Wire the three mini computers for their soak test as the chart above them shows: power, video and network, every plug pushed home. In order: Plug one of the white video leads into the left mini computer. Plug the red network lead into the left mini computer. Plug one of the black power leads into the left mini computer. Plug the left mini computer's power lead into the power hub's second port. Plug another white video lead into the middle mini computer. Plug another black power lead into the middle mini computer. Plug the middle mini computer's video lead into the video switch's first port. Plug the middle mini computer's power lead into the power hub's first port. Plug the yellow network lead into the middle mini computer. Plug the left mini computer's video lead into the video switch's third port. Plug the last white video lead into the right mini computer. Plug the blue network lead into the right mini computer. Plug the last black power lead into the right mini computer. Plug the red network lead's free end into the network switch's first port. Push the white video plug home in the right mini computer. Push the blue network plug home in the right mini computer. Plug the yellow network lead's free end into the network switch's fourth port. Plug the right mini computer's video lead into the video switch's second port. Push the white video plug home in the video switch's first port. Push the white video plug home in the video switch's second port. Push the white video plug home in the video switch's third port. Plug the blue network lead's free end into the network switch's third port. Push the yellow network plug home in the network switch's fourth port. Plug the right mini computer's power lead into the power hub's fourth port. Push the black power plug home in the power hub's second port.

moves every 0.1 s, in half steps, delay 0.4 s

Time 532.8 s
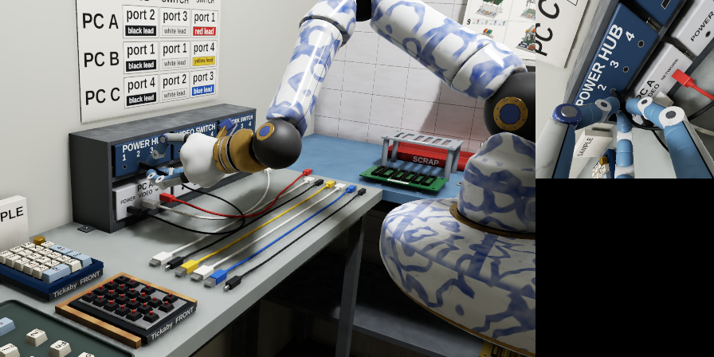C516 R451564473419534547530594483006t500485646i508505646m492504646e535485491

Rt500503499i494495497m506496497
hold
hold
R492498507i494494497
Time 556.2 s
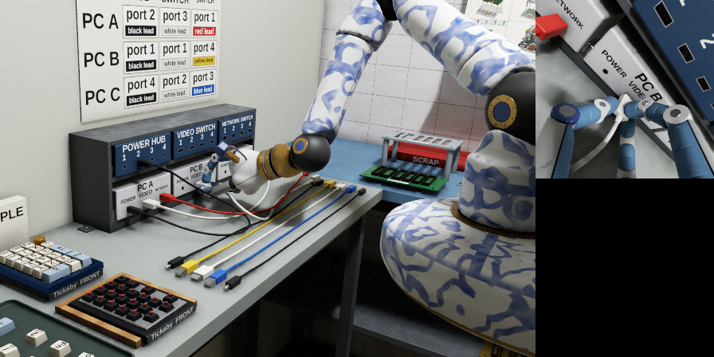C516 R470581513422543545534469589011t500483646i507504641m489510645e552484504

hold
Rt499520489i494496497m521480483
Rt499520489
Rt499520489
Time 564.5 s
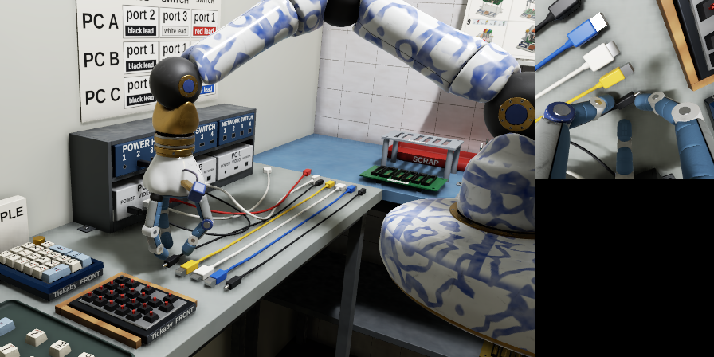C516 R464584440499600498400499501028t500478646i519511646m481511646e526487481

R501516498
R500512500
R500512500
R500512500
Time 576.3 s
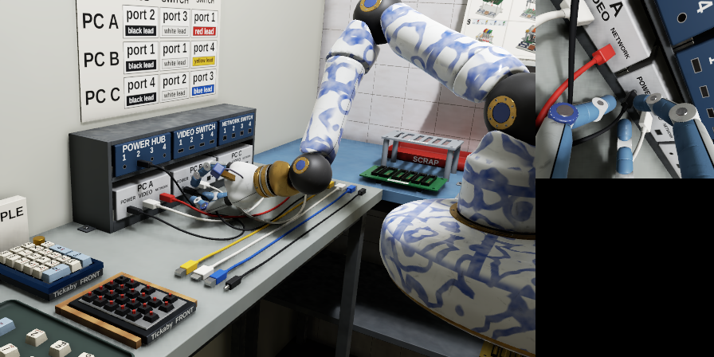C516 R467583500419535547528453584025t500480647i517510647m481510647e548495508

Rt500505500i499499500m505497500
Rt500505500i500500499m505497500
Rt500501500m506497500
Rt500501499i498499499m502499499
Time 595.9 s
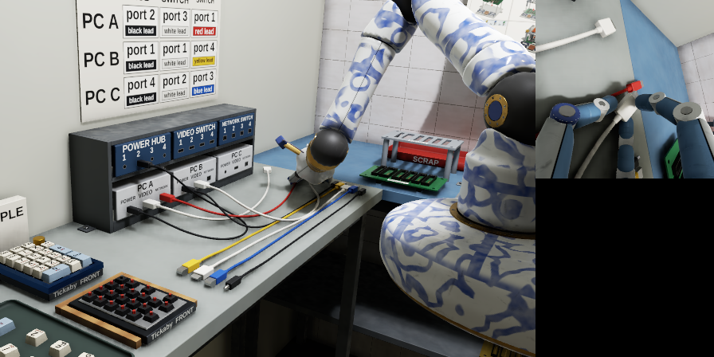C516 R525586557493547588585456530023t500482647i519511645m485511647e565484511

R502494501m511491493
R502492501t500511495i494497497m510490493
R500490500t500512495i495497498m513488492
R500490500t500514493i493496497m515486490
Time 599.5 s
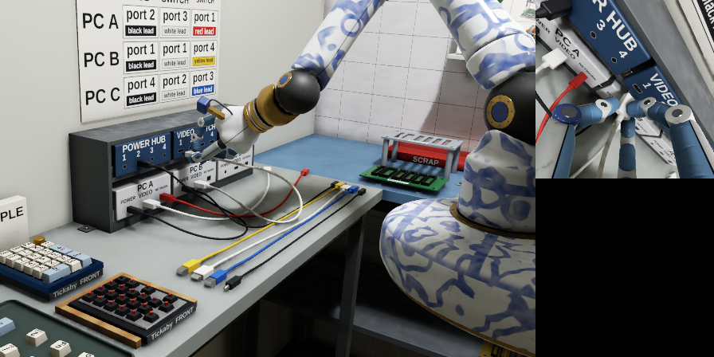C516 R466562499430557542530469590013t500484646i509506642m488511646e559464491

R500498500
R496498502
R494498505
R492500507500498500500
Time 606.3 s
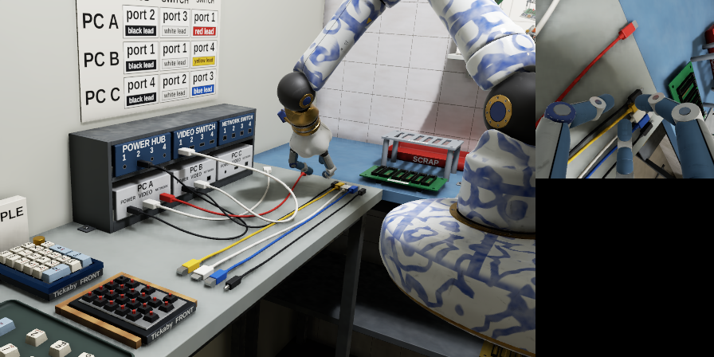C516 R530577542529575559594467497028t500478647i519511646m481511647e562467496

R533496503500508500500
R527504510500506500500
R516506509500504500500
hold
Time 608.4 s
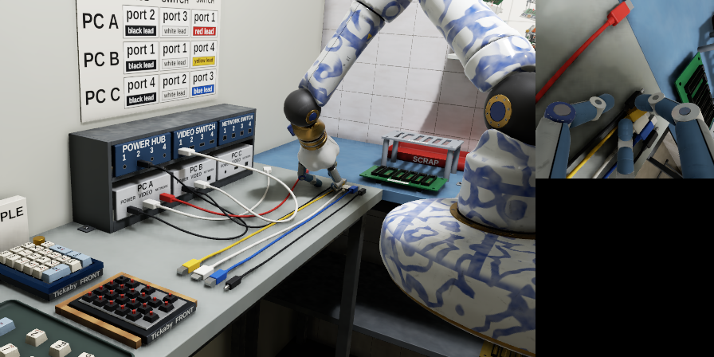C516 R535586546533575557594467490028t500478647i519511646m482512646e561473502

R483500510m497498501
R483502510
R483502510m497497501
R482500511
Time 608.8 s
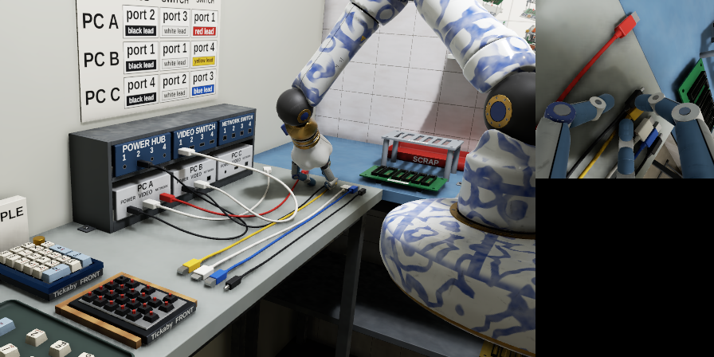C516 R532586548533575557594467490028t500478647i519511646m482512646e560475502

R482502511
R483502510m497496500
R490502507
R496500505498500503500m497495500
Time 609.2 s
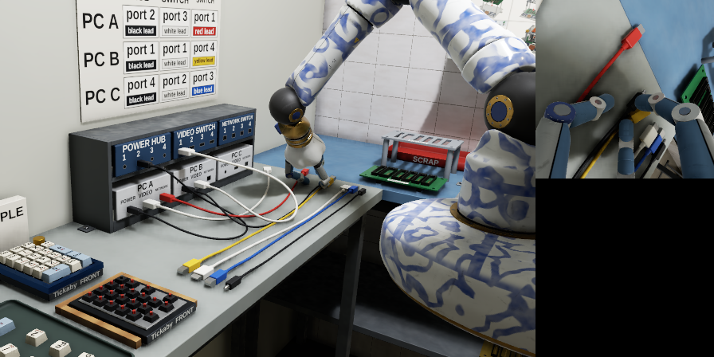C516 R528586550533575557594467490029t500478647i519511646m481513647e558477503

R505494504483500510500
R510488507468500519500
R516486509459502524500m498497501e588484523
R517488510456502525500
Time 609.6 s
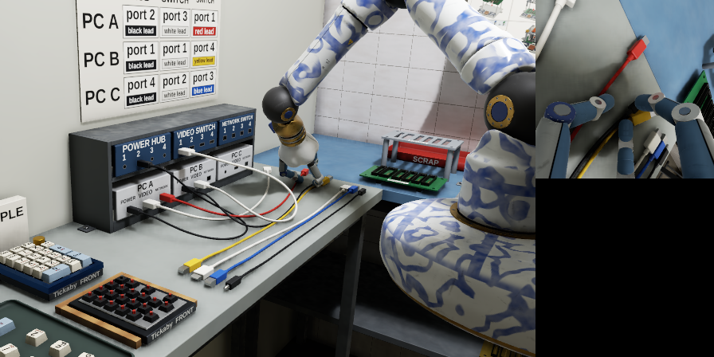C516 R525586552533575557594467491029t500478647i519511646m481512646e557478504

R520492513456500525500m502502500
R520496513458500526500m502503499
R523500512458500526500m502503499
R524500511459500524500
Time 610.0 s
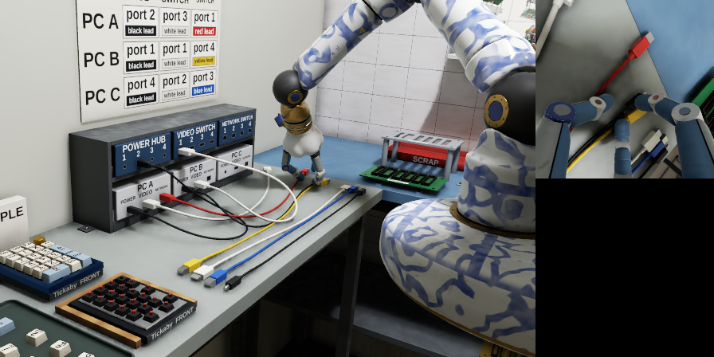C516 R526584553524588542597475496029t500478647i519511646m479508647e568475506

R517500508472500517500
hold
hold
hold
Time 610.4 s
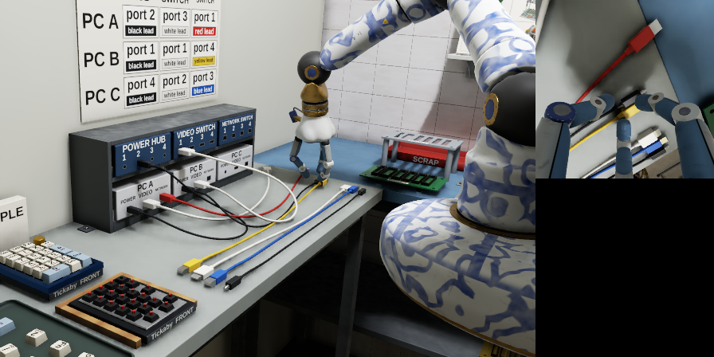C516 R531584554506599510600494501028t500478647i519511646m481511646e589480514

R500506507
R499512512
R498516509
R500516503
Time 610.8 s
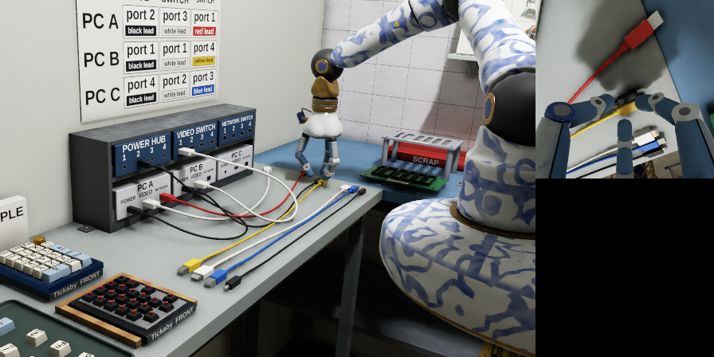C516 R532584555501600502600499501028t500478647i519511646m481511646e591482515

R499520502m500501502
R499522502
R499524504
R499526504t500503500i499498500m498502503
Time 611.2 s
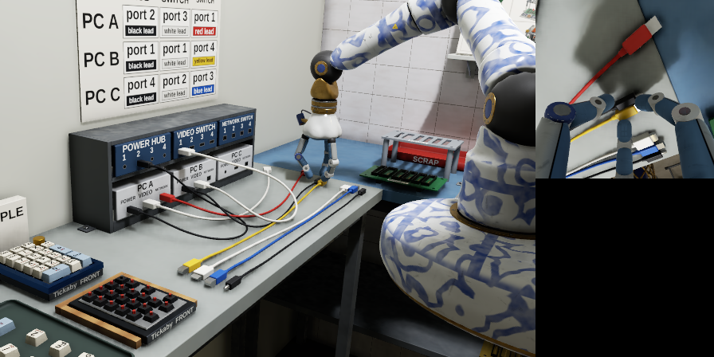C516 R532585556501600502600499501028t500478647i519511646m481510645e591484516

Rt500505500i497498501m500501503
Rt500505500m500501503
Rt500505500i498498501m499501503
Rt500505500i497498501
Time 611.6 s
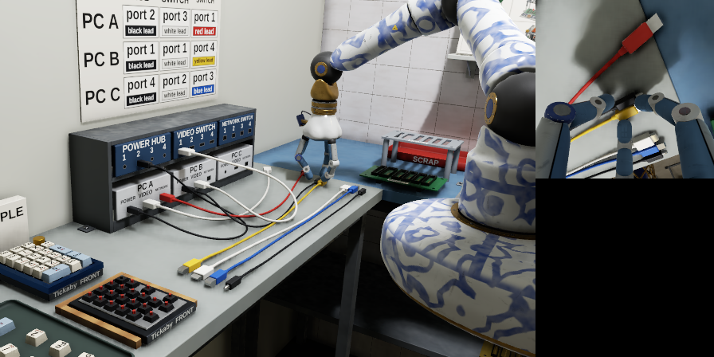C516 R532585556501600501600499501027t500478647i518511646m482510644e591484516

Rt500505500i497498501
Rt500505500i498498501m495504503
Rt500505500i502500501
Rt500506500
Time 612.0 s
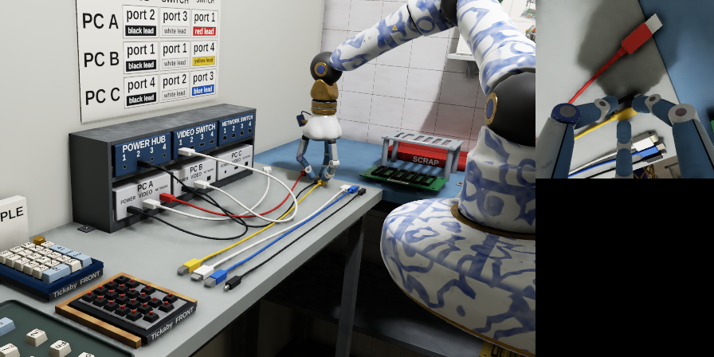C516 R532585556501600501600499501021t500483647i515509646m481510643e590485516

Rt500506500m495504504
Rt500506499
Rt500503498i500497500m498501503
hold
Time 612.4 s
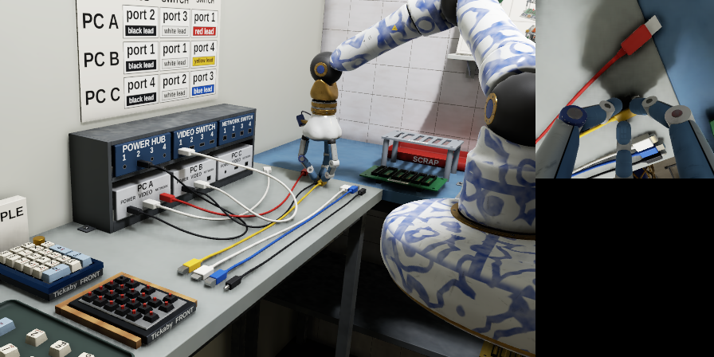C516 R532586556501600501600499501016t500490647i512509645m479511643e590485516

Rm498501503
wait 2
R500528500t500504498i498497499m500501502
R500532500i497496499m500500502
R502536501
R502540501
Rt500499499i500498500m500500503
Rt500491500i505501501m501500504
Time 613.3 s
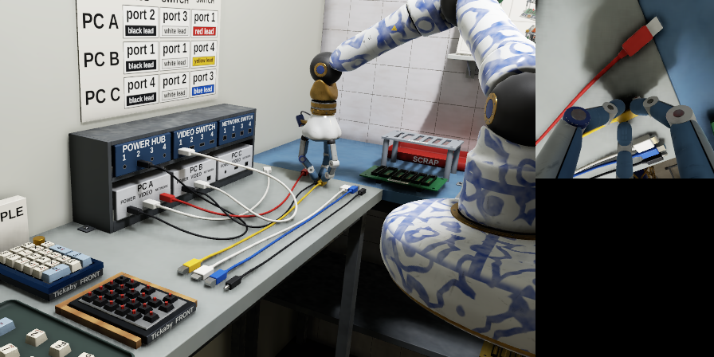C516 R531586556501600502600499501016t500492646i512509645m479512642e590485516

Rt500486501i508503502m501500505
R500538500t500485502i509504503
Rt500487501i510505504m499502507
Rt500495500i510506505m498502508
R499526504t500499500i511506505m497503509
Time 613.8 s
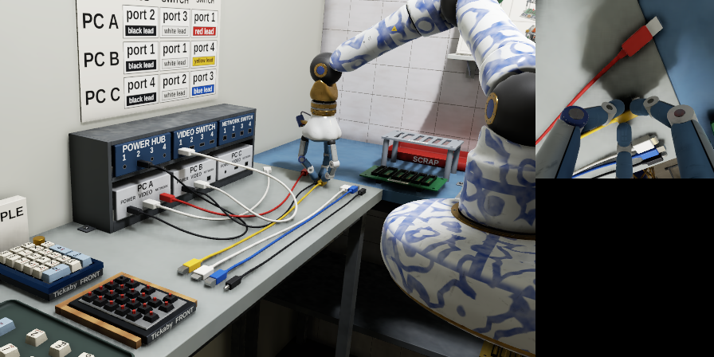C516 R532586556501600502600499501016t500490645i512509644m479511641e590485516

R498516506t500502500i511507506m495503510
R496504505i511507505m494504509
R496496502m493504508
R497486498i498499499m493504506
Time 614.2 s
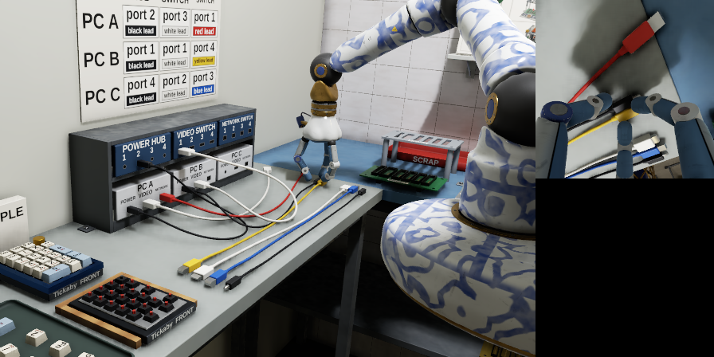C516 R532586556501600501600498501027t500474647i516508643m482510641e590485516

R496480495i495497498m493504504
R498484496i494497498m497501500
R500492497i496498499m502498496
Rm503497495
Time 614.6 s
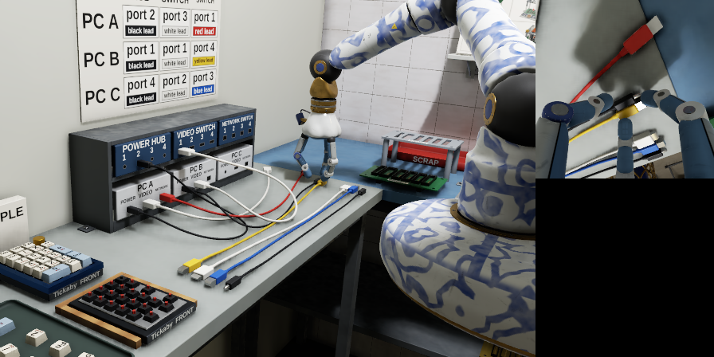C516 R531584556501600501600499501036t500476647i527515649m481512649e591483515

R500500500m503498496
R502504501m503498498
R500516503t500503499i496498498m506497498
R502528504500498500500t500502500i498499500m501499500
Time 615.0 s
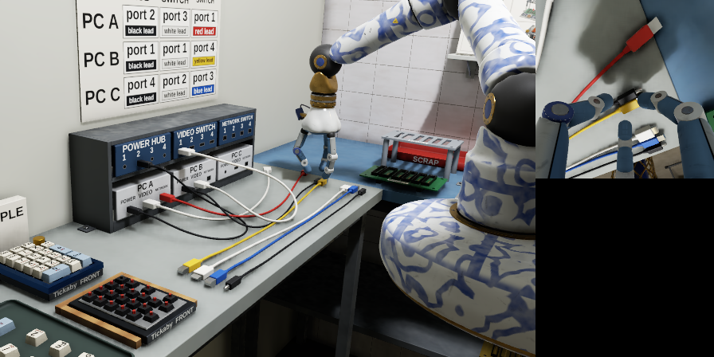C516 R531581555501600502600499501035t500476647i522513647m477514650e591482514

R502530504t500503499i496498498m503498498
R500522500t500500501i500500501m498501501
R500518500500500500500
R499520502m497502503
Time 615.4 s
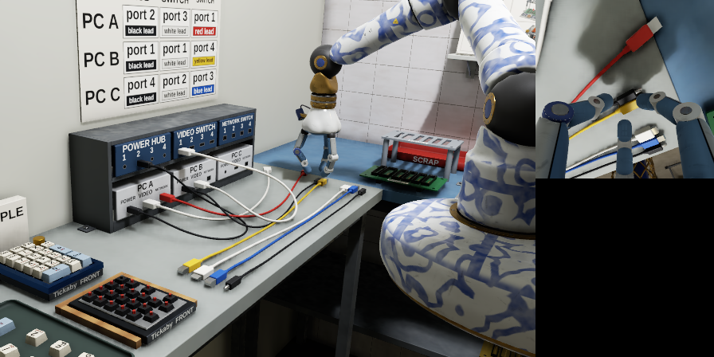C516 R531583556501600502600499501028t500477646i519511646m482510646e591483515

R499522502i502501501m497503503
R499524502t500504500i499499501m496503504
Rt500506500i498498501m499502504
Rt500506500m498502504
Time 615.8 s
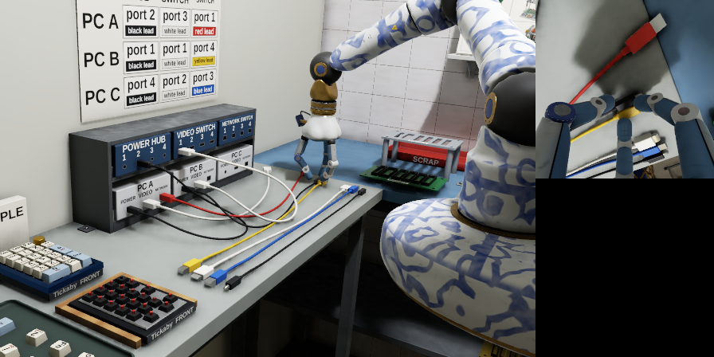C516 R531585556501600502600499502024t500478647i517510646m484508643e590484516

Rt500506500i498499501m499502504
Rt500506499i498499501
Rt500506499i498499501
Rt500501499i502501501
Rt500499500
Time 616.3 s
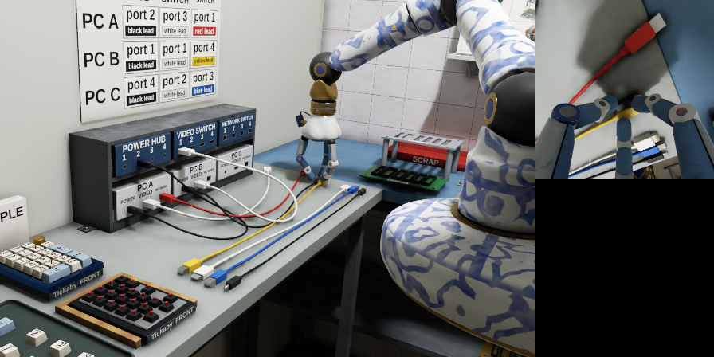C516 R532585556502600502600498502018t500484647i515509645m484508643e590484516

hold
hold
R498524503t500502499i498499500m498502502
hold
hold
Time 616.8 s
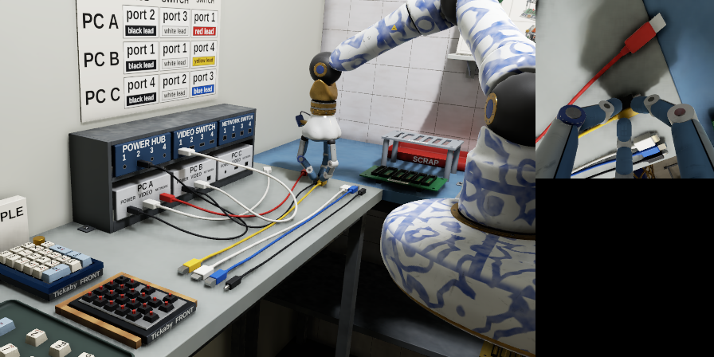C516 R531586556501600501600499502015t500488646i514509645m484508643e590484516

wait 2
R497528500t500502499i498498499m501501502
R497532500
R497536500
R497538500m501501503
R500538500t500498500i500498501m499501504
Rt500491501i504501502m496503505
Rt500487502i507502503m494504506
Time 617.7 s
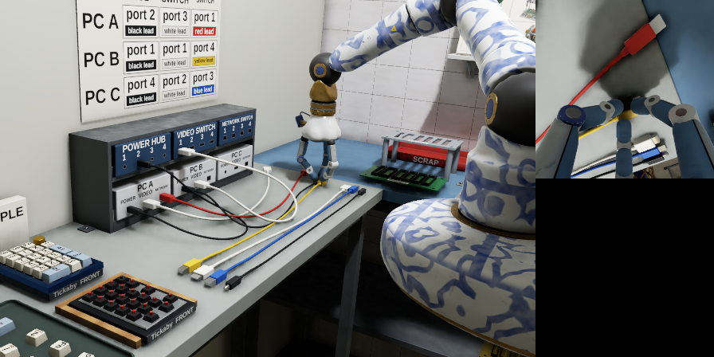C516 R531586556501600502600499502014t500489645i513509644m484508641e590485516

Rt500487503i508503504m493506507
Rt500491501i509504505m491507508
R497534500t500497500i510505506m489508509
R497524500i511505507m487509511
R499514502t500501500i513505507m486510511
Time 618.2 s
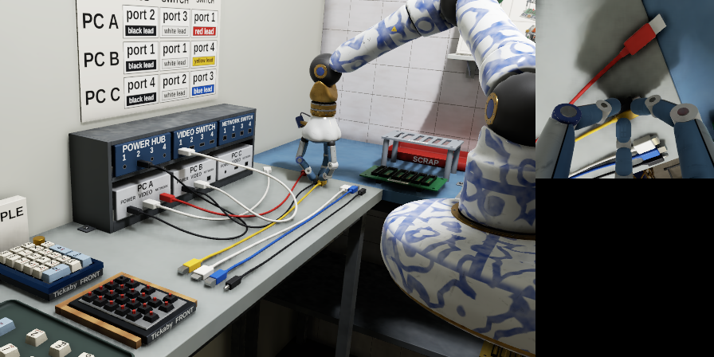C516 R531586556501600502600499502018t500480646i514509642m486507640e590485516

R500502500i514505507m483510511
R498492499m481511510
R499482494i499500499m480512509
R499476494i494498497m483511506
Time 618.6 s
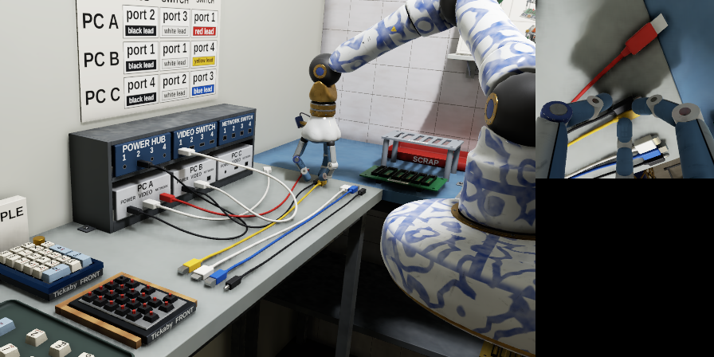C516 R531586556501600502600499502023t500475646i515510643m487508640e590485516

R498482496m497502500
Rm508495496
R500500500m511493495
Ri499499500m509494496
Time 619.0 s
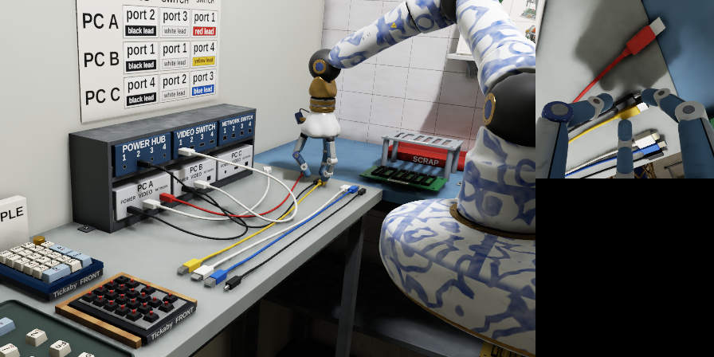C516 R531583555501600501600499502041t500476646i527515649m474516651e590483515

R502504501t500502500i498498500m506496498
R500516503500496500500t500503499i496498498m507496497
R501528506500494500500t500502500i498499500m502498499
R500528503500494500500t500502499i496498499m504497498
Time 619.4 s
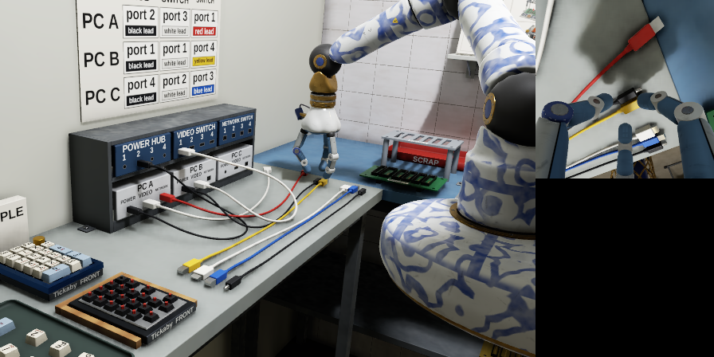C516 R531581555501600502600499502035t500476647i521512647m476514648e591482514

R500522500t500500501i500500501m499500501
R500518500m498502502
R499520502m497502503
R498522503m495503504
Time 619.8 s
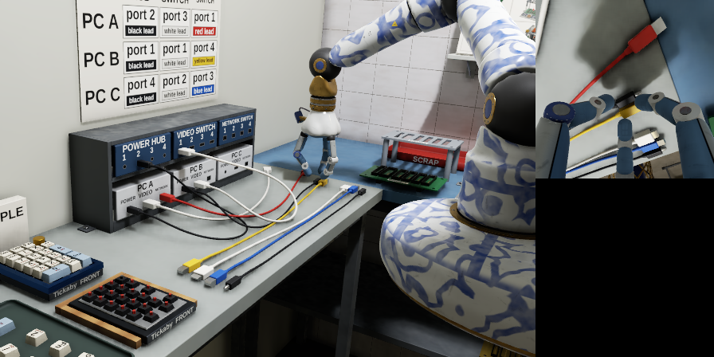C516 R531585556501600502600499505026t500478646i519511646m483510645e590484516

R498522503t500503499i498499500m496503504
R498522503t500506499i496498500m497502504
Rt500506500
Ri501500500
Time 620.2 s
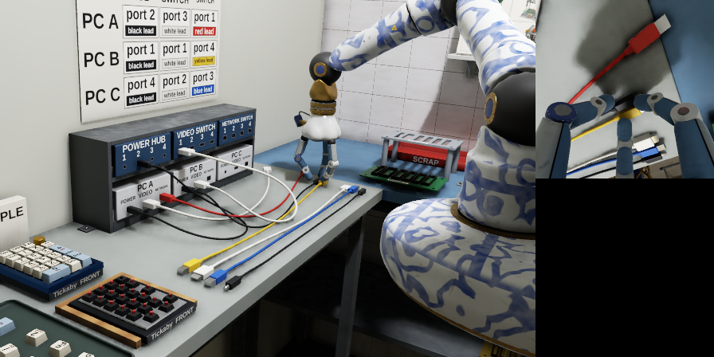C516 R531586555501600501600499506025t500478647i518510646m484509643e590484516

Rt500504500
Rt500505500
Rt500501499m494504504
Rt500502499i497498499m497502503
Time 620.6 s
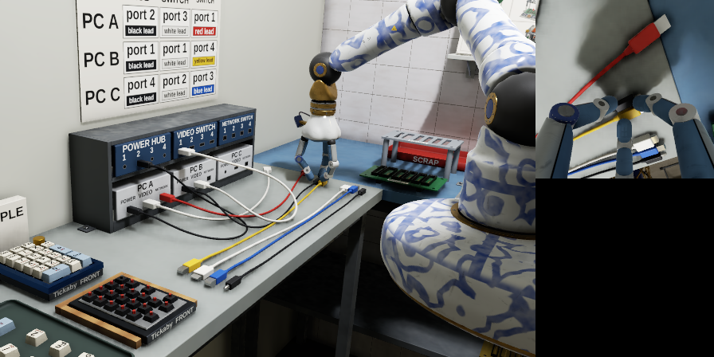C516 R531586555501600501600499506020t500483646i516510646m484509642e590485516

hold
hold
hold
R497524500t500502499i496497499m499501504
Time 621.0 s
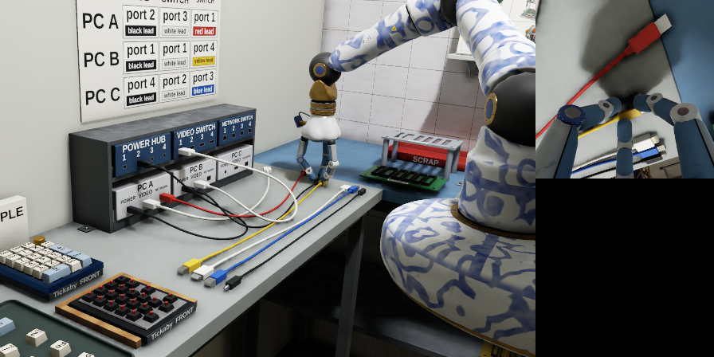C516 R531586555501600501600499506019t500486646i517510646m484509642e590485516

R497528500t500503499
R497532500m500501504
R496536502
Rt500499499i498499500m499502504
Rt500493500i502501501m497503505
Rt500489501i505502502m495504506
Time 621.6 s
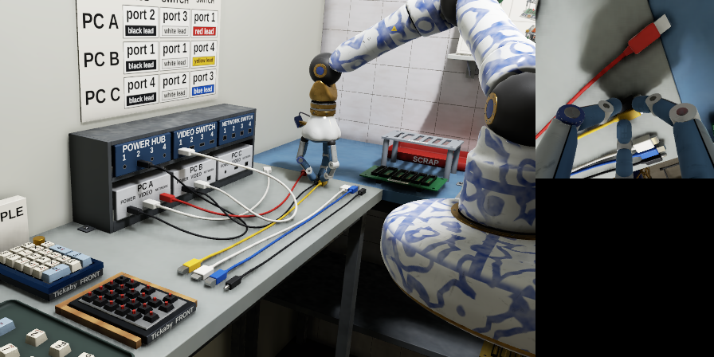C516 R531586555501600502600499506017t500488646i516509645m484509641e590485516

R497534500t500489501m494504507
Rt500494501i507503504m492506509
R499532502i507503504m490507510
R497522500i508504505m488508511
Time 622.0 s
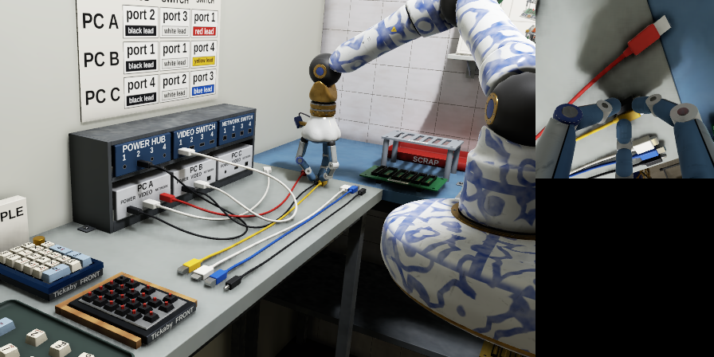C516 R531586556501600502600498506019t500482646i515510644m485508640e590485516

R497512500i509504505m486509512
R497502500i509504504m484510511
R498490499i504502502m482511511
R501482496i498499499m481511509
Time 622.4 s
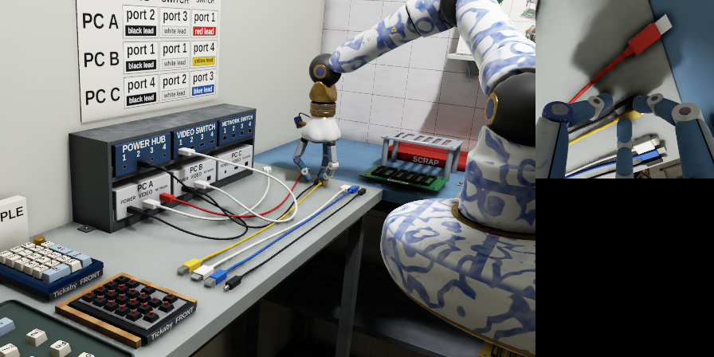C516 R531586555501600502600499506023t500476647i517510644m487507640e590485516

R500478493i496498498m482510506
R500484497m495502500
Ri497499499m507495495
R500498500m511493494
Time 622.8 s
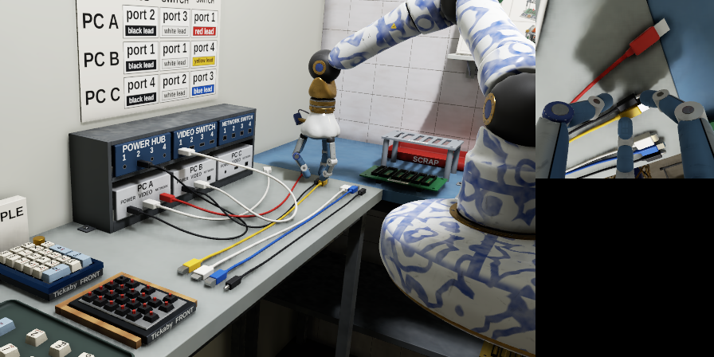C516 R531583555501600502600499506039t500476647i525514649m475515651e591483515

hold
R498500499501500498500t500501500m506496498
R498502496511500496500t500504498i495497498m508495497
R497502490523498490500t500502500i499499500m502499500
